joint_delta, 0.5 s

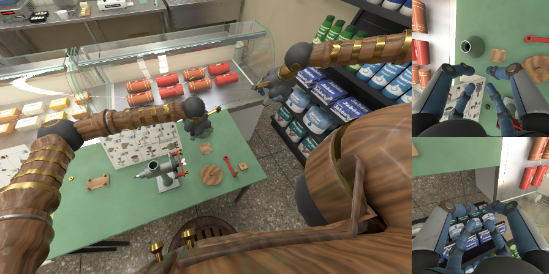R joints 89 110 -102 131 71 -60 100, 565 -520 381, 37 -20 -91, 56 -73 39, 40, tips 0 -30 179, 30 0 179, 0 29 179, -29 0 178. L joints 13 72 -95 111 -132 87 -30, 595 -159 248, 39 -14 -91, -60 -79 -13, 43, tips 0 32 179, 32 0 178, 0 -32 178, -31 0 179. Torso joints 468. Base. Camera 103 -29 901, 53 -19 -83, -34 -94 0

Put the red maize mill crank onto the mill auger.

R496504499499501495494500t500500500i499500500m500500500r500501500 L378441501362535450471501t500501500i500500500m500500500r500500500 B500500500
